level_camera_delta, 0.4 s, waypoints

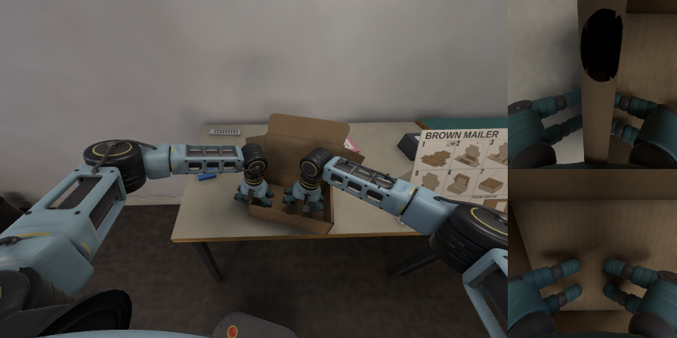R 167 558 350, 0 100 0, -97 0 26, 26, tips 19 -21 109, 19 21 109, -19 21 109, -19 -21 109. L 2 557 366, 2 100 1, 97 -1 -26, 18, tips 19 17 109, 19 -17 109, -19 -17 109, -19 17 109. Base. Camera 554, 0 72 69, 100 0 0

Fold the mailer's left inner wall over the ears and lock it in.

R500505500500500500501t500499501i500499501m500501500r500500501 L500515499499500500493t500495500i500505500m500505500r500495500 B500500500
